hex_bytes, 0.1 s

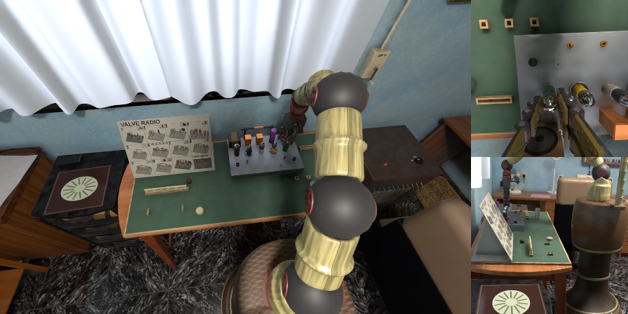R 270 828 679, -1 100 -1, -99 -1 -12, 27. Base. Camera 959, 0 82 57, 100 0 0

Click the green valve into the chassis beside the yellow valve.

8008008008068097FFB7D800800800
